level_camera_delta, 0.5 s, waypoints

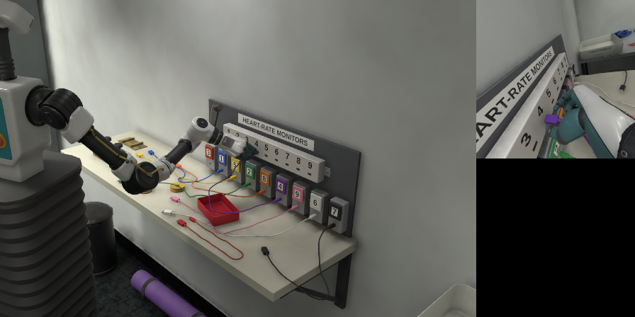R 58 759 1787, 61 57 55, 67 0 -74, 19, tips 15 24 124, 15 70 125, 7 44 68, -10 42 60, -22 40 55. Base. Camera 1829, 0 41 91, 100 -1 0

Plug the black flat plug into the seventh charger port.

R478457467469500534498t500501500i500499500m500500505r500498506l501499505 B500500500
